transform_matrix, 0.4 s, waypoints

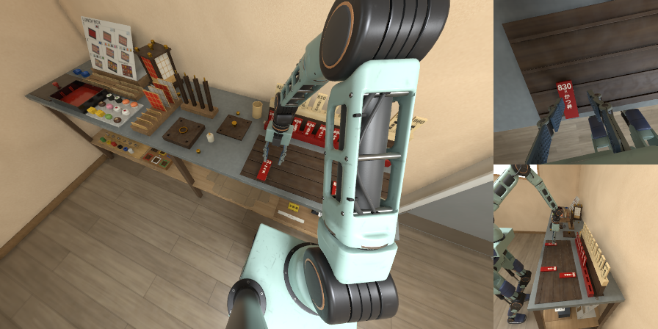R 422 210 87, -12 -2 -99, 8 -100 1, 55. Base. Camera -16 162 718, 49 20 -85, 38 -92 0
matrix: 0.989 0.083 -0.124 0.422 0.081 -0.996 -0.022 0.210 -0.125 0.012 -0.992 0.087; gripper: 0.055
base: 0.000 0.000 0.000

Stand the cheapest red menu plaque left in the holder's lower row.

matrix: 0.939 0.002 -0.343 0.415 0.003 -1.000 0.003 0.233 -0.343 -0.004 -0.939 0.075
